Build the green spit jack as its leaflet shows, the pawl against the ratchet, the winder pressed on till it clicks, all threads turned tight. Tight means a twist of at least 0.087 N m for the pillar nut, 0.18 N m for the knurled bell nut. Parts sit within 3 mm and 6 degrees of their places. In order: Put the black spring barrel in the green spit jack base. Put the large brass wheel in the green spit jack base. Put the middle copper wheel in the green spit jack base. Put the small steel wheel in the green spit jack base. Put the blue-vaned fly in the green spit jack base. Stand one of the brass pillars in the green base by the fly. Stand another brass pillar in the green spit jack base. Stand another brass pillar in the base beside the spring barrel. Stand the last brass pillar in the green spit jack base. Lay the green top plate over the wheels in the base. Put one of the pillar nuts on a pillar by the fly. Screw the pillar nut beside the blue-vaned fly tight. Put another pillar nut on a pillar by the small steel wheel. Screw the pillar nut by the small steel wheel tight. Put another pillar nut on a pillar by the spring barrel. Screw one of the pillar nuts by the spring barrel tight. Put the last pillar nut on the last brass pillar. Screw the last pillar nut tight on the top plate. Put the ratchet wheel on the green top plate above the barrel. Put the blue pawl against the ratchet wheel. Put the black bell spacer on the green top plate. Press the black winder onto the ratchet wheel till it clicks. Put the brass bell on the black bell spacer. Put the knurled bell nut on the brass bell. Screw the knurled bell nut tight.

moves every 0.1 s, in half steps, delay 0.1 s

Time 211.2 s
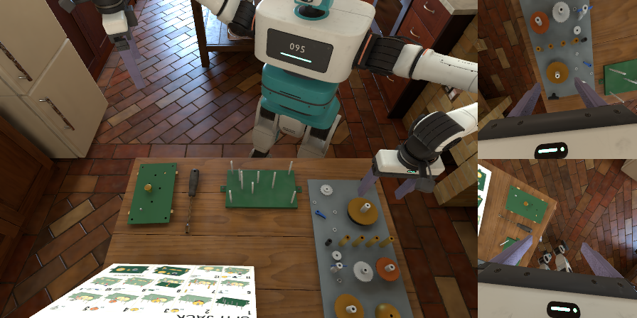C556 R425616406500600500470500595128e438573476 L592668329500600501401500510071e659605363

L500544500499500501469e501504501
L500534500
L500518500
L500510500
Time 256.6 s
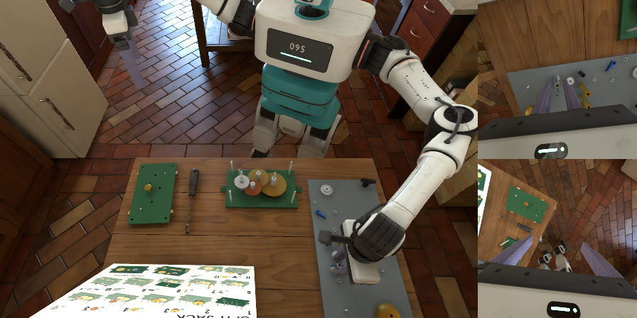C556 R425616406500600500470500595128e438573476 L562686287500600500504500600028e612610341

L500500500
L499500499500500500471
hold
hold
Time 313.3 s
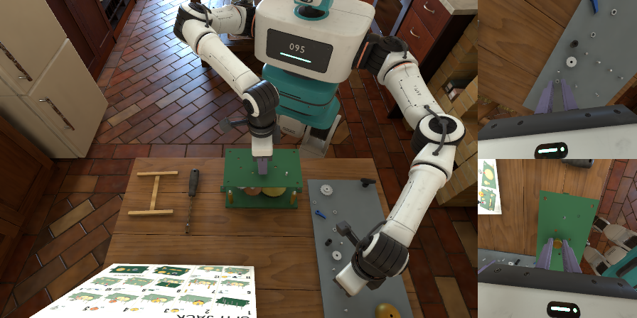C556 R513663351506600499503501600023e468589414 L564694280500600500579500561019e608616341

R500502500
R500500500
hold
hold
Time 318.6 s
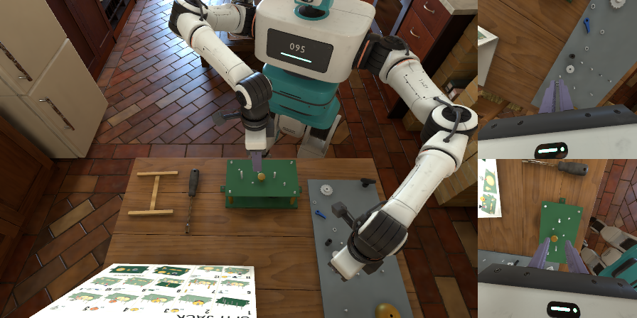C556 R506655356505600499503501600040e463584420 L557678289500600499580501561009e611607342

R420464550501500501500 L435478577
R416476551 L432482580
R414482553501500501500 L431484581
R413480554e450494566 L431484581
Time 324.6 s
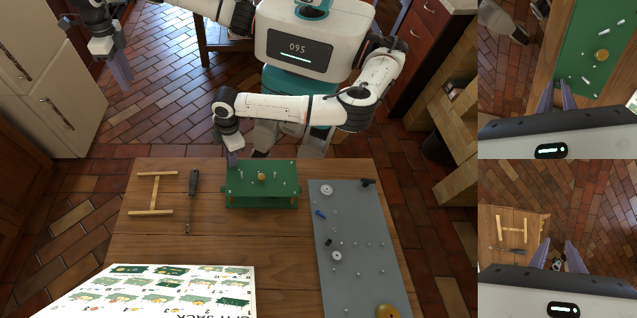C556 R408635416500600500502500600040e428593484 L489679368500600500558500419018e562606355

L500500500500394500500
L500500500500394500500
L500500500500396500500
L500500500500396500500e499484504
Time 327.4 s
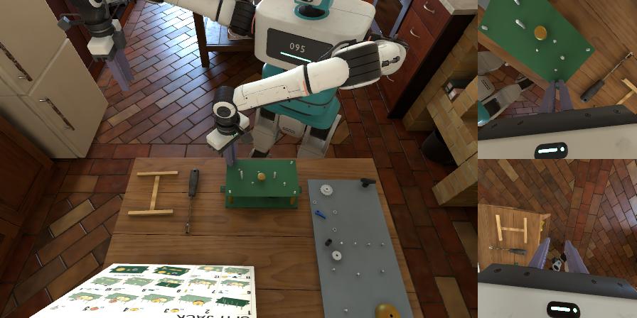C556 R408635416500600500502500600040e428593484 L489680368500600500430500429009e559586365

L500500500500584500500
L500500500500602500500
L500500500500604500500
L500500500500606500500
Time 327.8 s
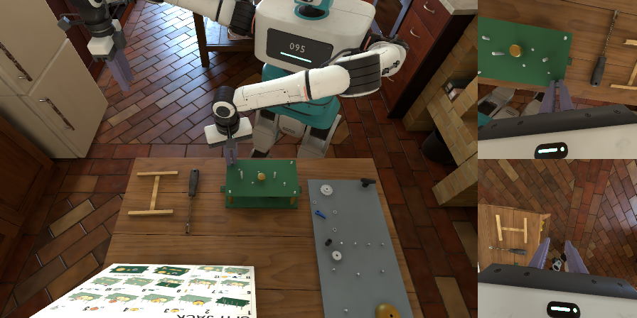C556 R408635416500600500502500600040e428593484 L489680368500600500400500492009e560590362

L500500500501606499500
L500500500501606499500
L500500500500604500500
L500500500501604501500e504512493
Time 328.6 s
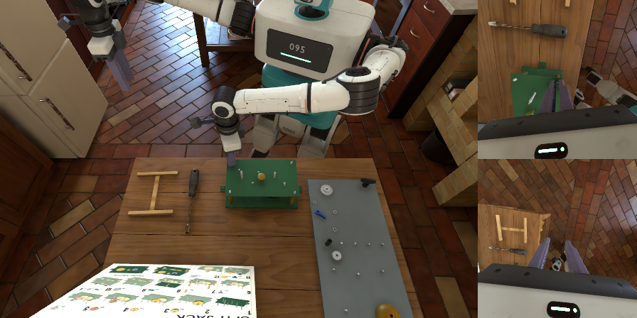C556 R408635416500600500502500600040e428593484 L489680369500600500497500600009e562598358

L501500499500604500500
L501500499500606500500
L501500499500606500500
L501500499500606500500
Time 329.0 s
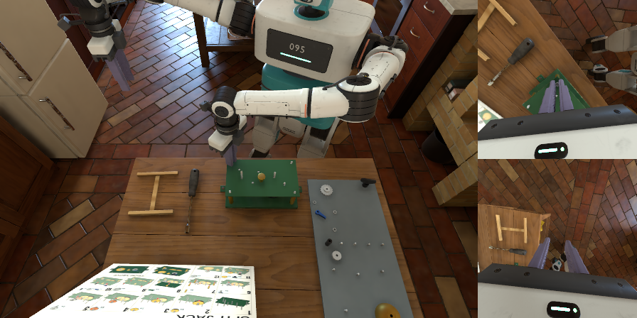C556 R408635416500600500502500600040e428593484 L489680369500600500570500571009e562602356

L501500499500604500500e500508497
L501500499500604500500
L501500499500606500500
L501500499500606500500
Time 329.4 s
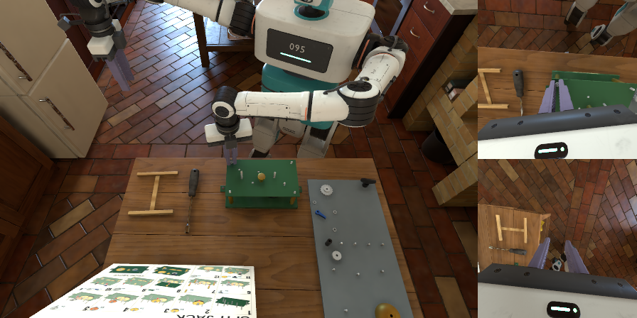C556 R408635416500600500502500600040e428593484 L489680369500600500600500498009e563604355

L501500499500606500500
L499500499500604500500
L499500499500604500500
L499500499500606500500
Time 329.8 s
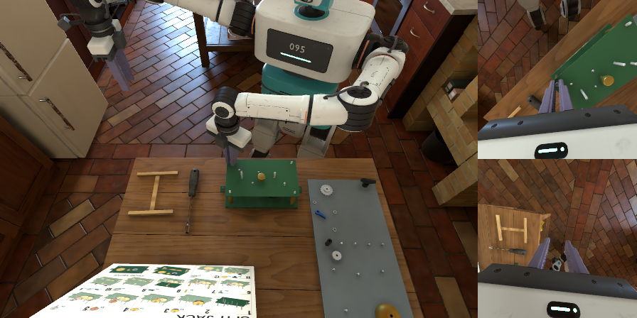C556 R408635416500600500502500600040e428593484 L489680369500600501568500427009e563607355

L499500499499598501510e501502499
L499500499499560501509
L499500499500522500500
hold
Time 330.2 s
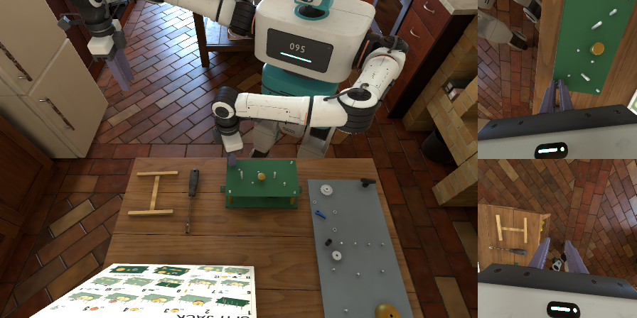C556 R408635416500600500502500600040e428593484 L489680368500600500526500404019e563608355

hold
R500500500
hold
hold
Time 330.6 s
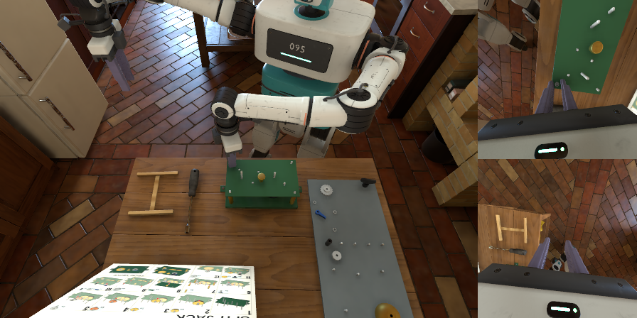C556 R408635416500600500502500600040e428593484 L489680368500600500526500404018e563608355

hold
L501500501500454500500
L501500501500410500500
L500500500499396499500
L500500500500396500500
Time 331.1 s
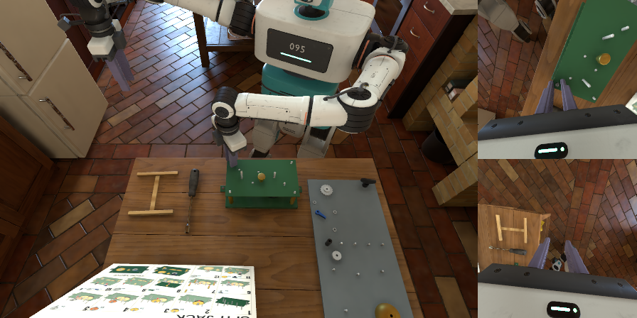C556 R408635416500600500502500600040e428593484 L489680369500600500565500424018e562607355

L500500500500396500500
L501500499500394500500e499482504
L500500500500394500500
L499498501500396500500
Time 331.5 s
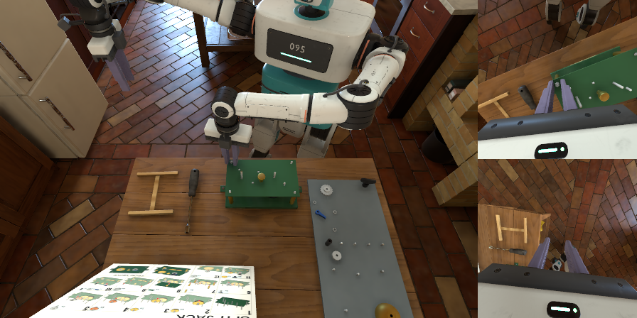C556 R408635416500600500502500600040e428593484 L489680368500600500600500494018e562604356

L500500500500396500500
L500500500500394500500
L500500500500394500500
L500500500500396500500
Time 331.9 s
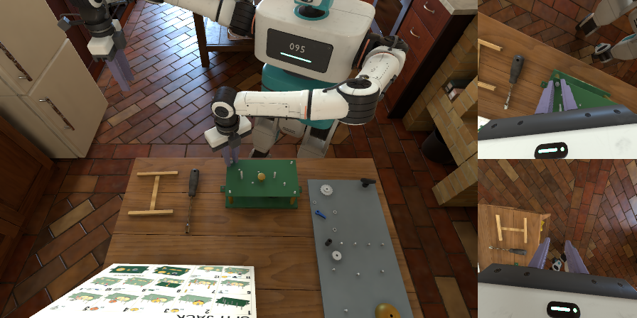C556 R408635416500600500502500600040e428593484 L489680368500600500573500568018e562601356

L500500500500396500500
L500500500500394500500e498480507
L500500500500394500500
L500500500499396501500
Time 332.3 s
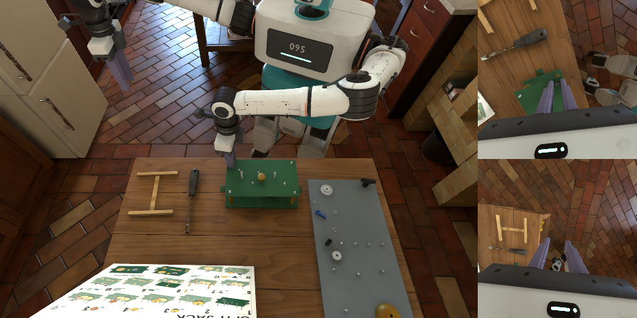C556 R408635416500600500502500600040e428593484 L489680368501600500502500600018e562598358

L500500500499396501500
L501500501500396500500
L500498500500394500500
L500500500500394500500
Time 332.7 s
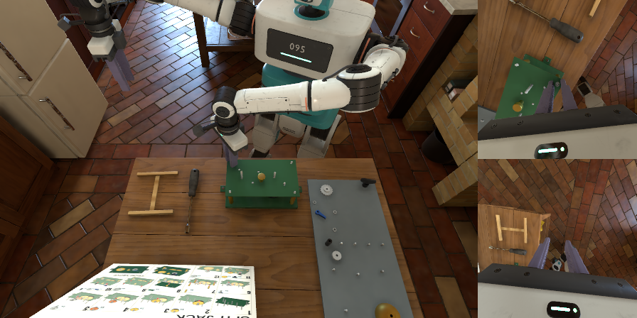C556 R408635416500600500502500600040e428593484 L489680369500600500429500571018e561594359

L500500500500396500500
L500500500500396500500
L500500500500396500500e494476517
L500500500500396500500
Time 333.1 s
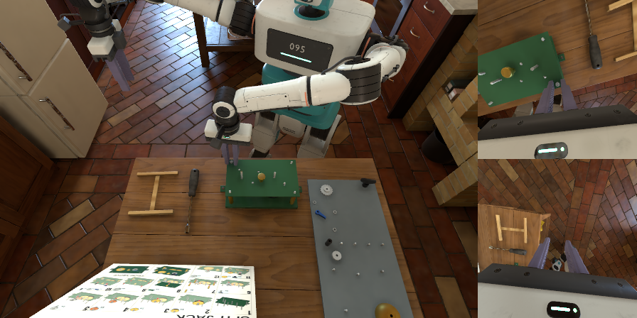C556 R408635416500600500502500600040e428593484 L489680369500600500400500498018e560590362

L500498500500394500500
L500500500500402500482
L500500500500440500500
hold
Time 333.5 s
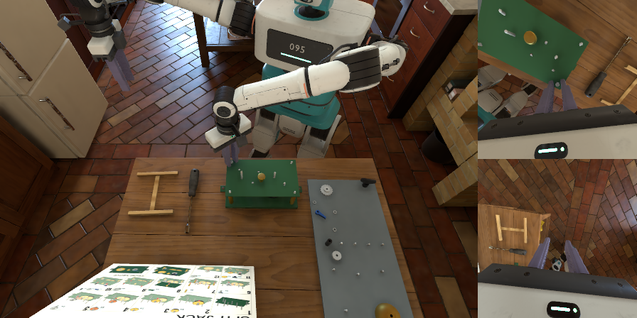C556 R408635416500600500502500600040e428593484 L489680369500600500427500431018e560586365

L499500501500498500500
L499500501500506500500
L500500500500544500500
L500500500501586499500
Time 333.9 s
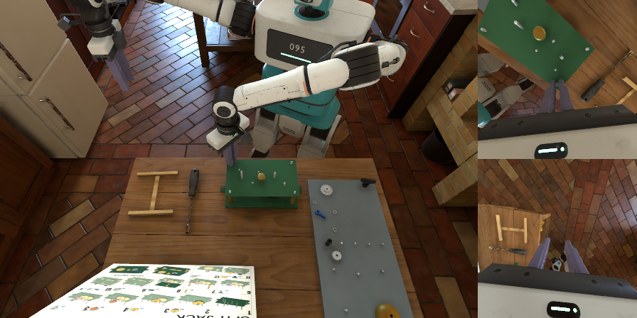C556 R408635416500600500502500600040e428593484 L489680368500600499425500433009e560587364

L500500500501602499500
L500500500501604501500
L501500501501604501500
L501500501500604500500
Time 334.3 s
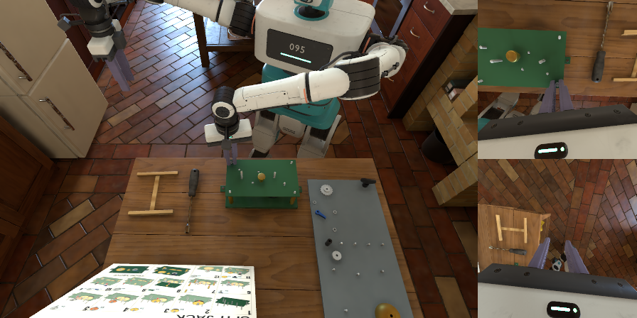C556 R408635416500600500502500600040e428593484 L489680368500600500400500504009e561592361

L501500501500606500500
L501500501500606500500
L501500501500604500500e503514492
L501500501501604499500
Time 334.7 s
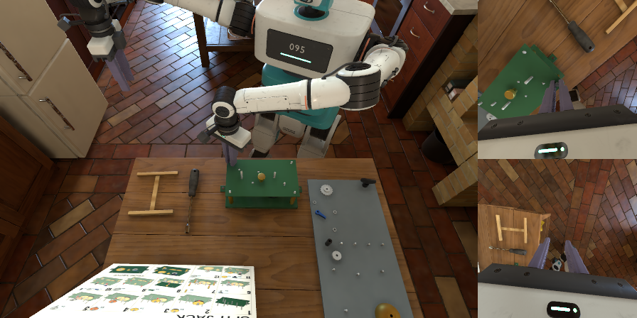C556 R408635416500600500502500600040e428593484 L489680368500600499434500575009e562596358

L501500501501604499500
L501500501501604499500
L501500501500606500500
L503500500500606500500
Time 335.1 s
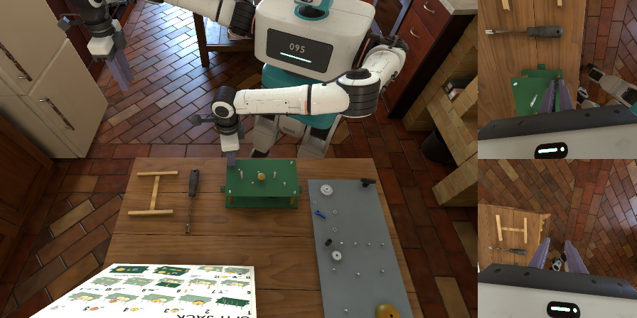C556 R408635416500600500502500600040e428593484 L489680369500600500498500600009e562599357

L503500500501604499500
L501500499501604499500e500510497
L501500499500604500500
L501500499500604500500
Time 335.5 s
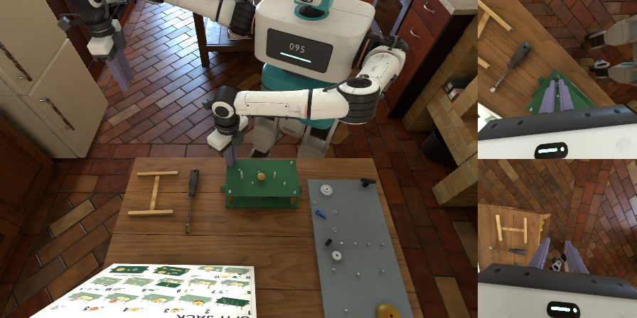C556 R408635416500600500502500600040e428593484 L489680369500600500577500563009e562602356

L501502499500606500500
L501502499500606500500
L501502499499604499500
L501502499499604499500
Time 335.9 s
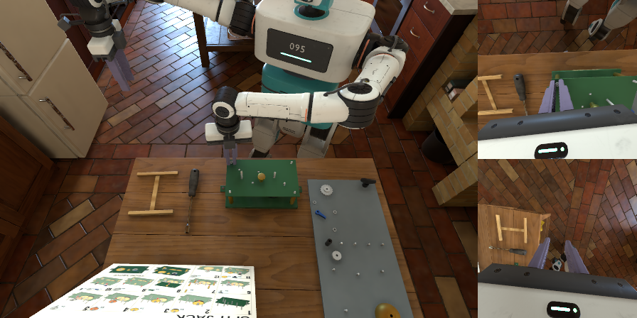C556 R408635416500600500502500600040e428593484 L489680369500600500599500488009e563606355

L500502500500604500500
L500502500500604500500
L500502500500606500500e500502500
L500502500500598500510
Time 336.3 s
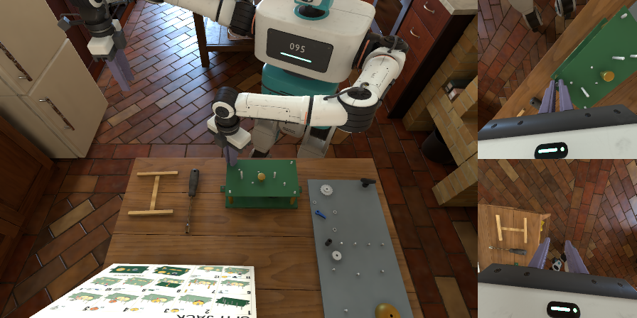C556 R408635416500600500502500600040e428593484 L489680369500600500561500420009e563607354

L500502500500560500509
L500502500500522500500
hold
hold
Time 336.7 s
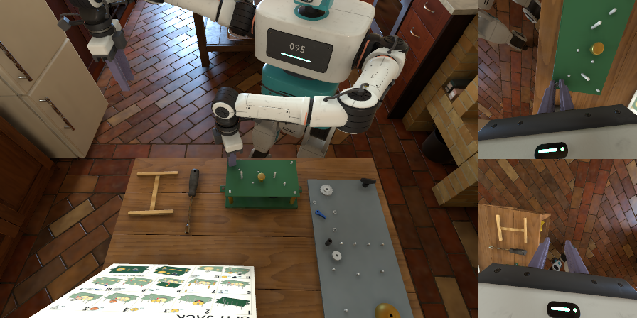C556 R408635416500600500502500600040e428593484 L489680369500600500527500404019e563608354

hold
hold
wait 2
L500498500500454500500
L499498499500410500500
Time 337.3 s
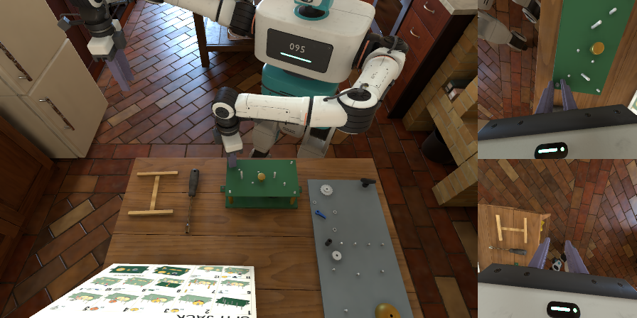C556 R408635416500600500502500600040e428593484 L489680369500600500540500408018e563607354

L499498499500396500500
L500498500500396500500
L501500501500394500500
L501500501501394499500
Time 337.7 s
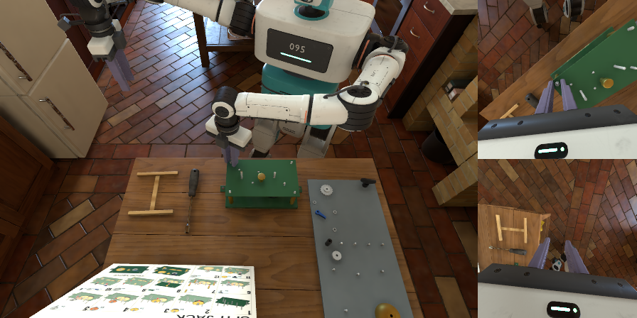C556 R408635416500600500502500600040e428593484 L489680369500600500594500465018e563606355

L500500500500396500500
L499500499500396500500e499484504
L500500500500394500500
L500500500500394500500
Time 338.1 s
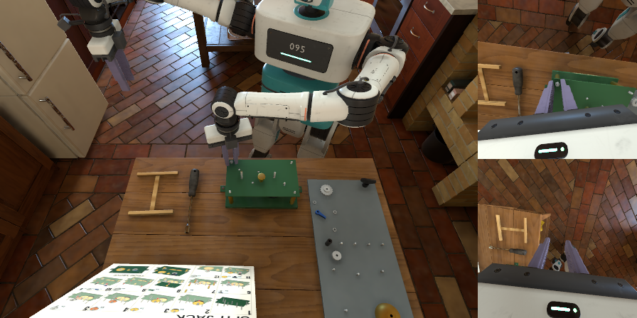C556 R408635416500600500502500600040e428593484 L489680368500600500590500544018e562603356

L499500501500396500500
L500500500500396500500
L501500501500396500500
L500500500500394500500e501478507
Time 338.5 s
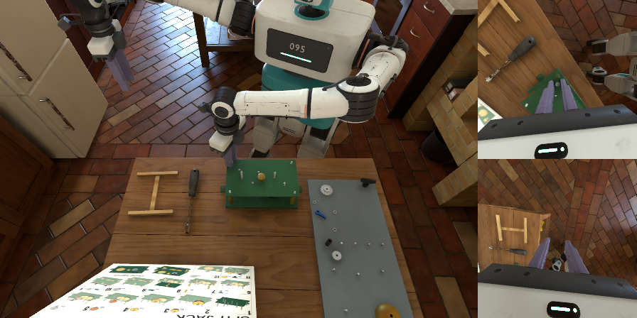C556 R408635416500600500502500600040e428593484 L489680369500600500531500595018e562601356

L500500500500394500500
L500500500500396500500
L500500500500396500500
L500500500500394500500
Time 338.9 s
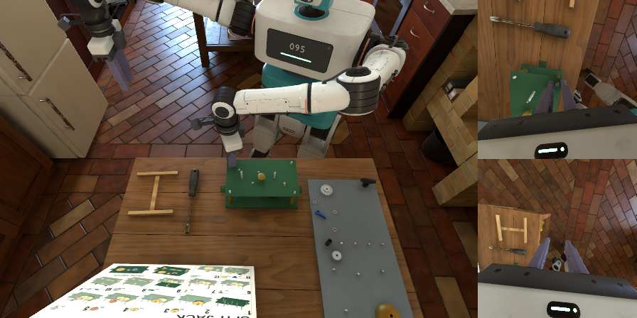C556 R408635416500600500502500600040e428593484 L489680369500600500453500588018e561597358

L499498499500394500500
L500500500500396500500
L500500500500396500500
L500500500499396499500
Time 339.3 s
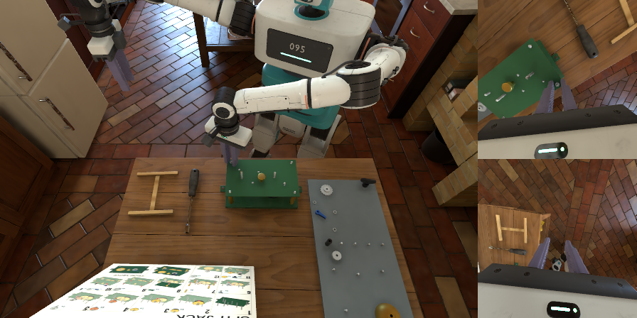C556 R408635416500600500502500600040e428593484 L489680368500600500404500527018e561593360

L500500500499396499500
L500500500500394500500
L501500501500394500500e494476517
L500500500500402500482
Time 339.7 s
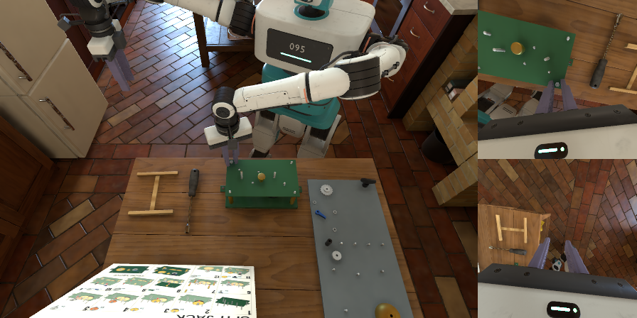C556 R408635416500600500502500600040e428593484 L489680369500600500414500449018e560589363

L500500500500440500500
hold
L500500500
L500500500500508500500
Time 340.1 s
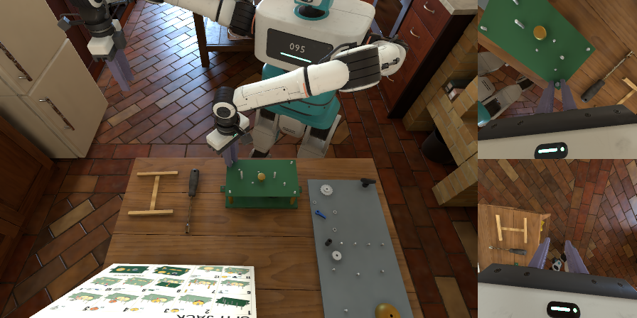C556 R408635416500600500502500600040e428593484 L489680369500600500430500428009e559587364

L500500500500544500500
L500500500500584500500
L500500500500602500500
L500500500500606500500
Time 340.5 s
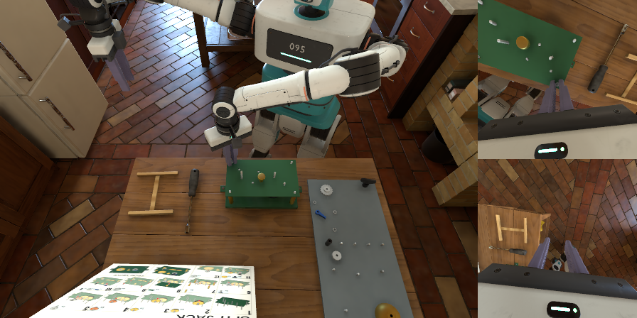C556 R408635416500600500502500600040e428593484 L489680369500600500404500474009e560590362

L500500500500606500500
L500500500500604500500
L500500500500604500500
L500500500500604500500
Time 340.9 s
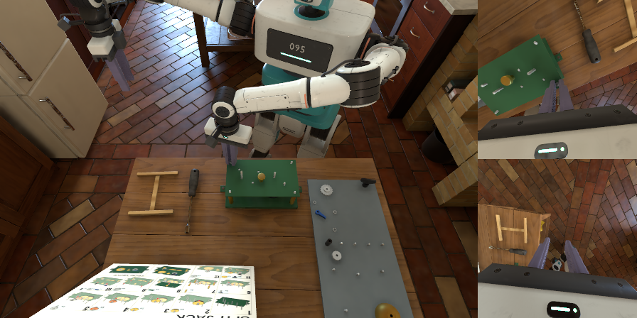C556 R408635416500600500502500600040e428593484 L489680369500600500410500543009e561594360

L500500500500606500500
L500500500501606499500e503512494
L500500500501604499500
L500500500500604500500
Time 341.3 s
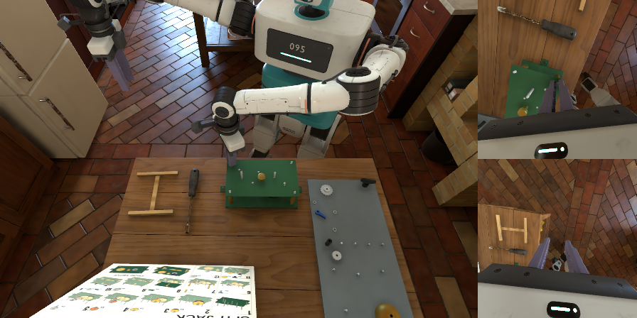C556 R408635416500600500502500600040e428593484 L489680369500600500478500597009e561598358

L500500500501606501500
L500500500500606500500
L500500500500604500500
L500500500500604500500
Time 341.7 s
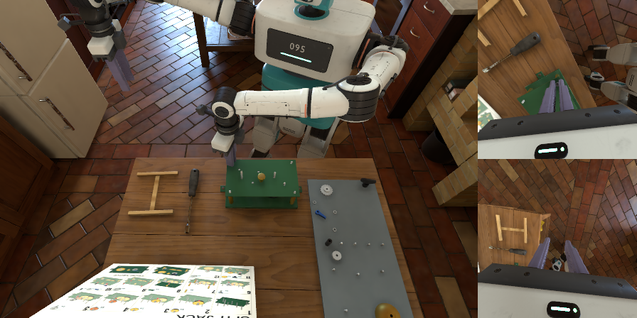C556 R408635416500600500502500600040e428593484 L489680369500600500555500584009e562602356

L500500500500604500500
L500500500500606500500
L500500500500606500500
L500500500500604500500
